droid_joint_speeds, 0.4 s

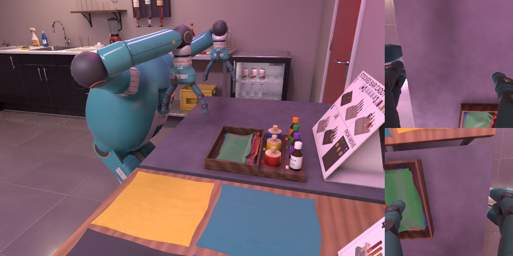R joints 111 103 -54 131 119 -100 -120, 350 -295 187, 1 -1 -100, -100 1 -1, 126, tips 0 -75 145, 12 74 147, -12 74 146. L joints 128 83 -68 130 -61 95 79, 361 187 188, 1 -1 -100, 100 0 1, 126, tips 0 75 145, 12 -74 146, -12 -75 146. Torso joints 380. Base. Camera 663 -1134 485, -30 87 -38, 95 31 -2

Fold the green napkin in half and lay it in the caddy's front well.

[0.01, 0.02, 0.01, 0.03, 0.03, -0.01, 0.02, 0.00, 0.000, 0.000, 0.000, 0.000, 0.000, 0.000, 0.000, 0.000, 0.000, -0.01, 0.07, 0.02, 0.02, 0.04, 0.02, -0.04, 0.00, 0.000, 0.000, 0.000, 0.000, 0.000, 0.000, 0.000, 0.000, 0.000, 0.000, 0.000, 0.000, 0.000]
